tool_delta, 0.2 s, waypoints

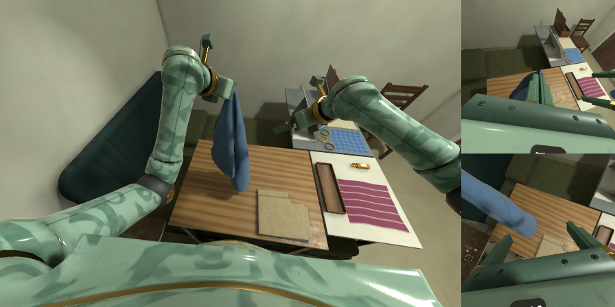R 209 363 403, -26 82 51, 89 0 46, 110. L -3 265 458, 44 57 69, 84 1 -54, 2. Base. Camera 1764, 0 79 61, 100 0 0

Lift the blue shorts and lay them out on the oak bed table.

R502500498 L502500497500500500499 B500500500
